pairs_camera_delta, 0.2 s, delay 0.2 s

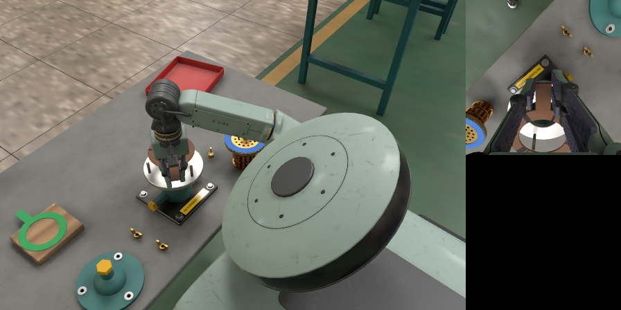R -149 54 1083, 1 71 71, -98 15 -14, 23. Base. Camera 1004, 0 -70 -71

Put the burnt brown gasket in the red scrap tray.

position x=+0 y=+0 z=+0 rotation rx=+0.1 ry=+0.0 rz=+0.0 grip=-22 | base forward=+29 left=-15 turn_left=-3.5
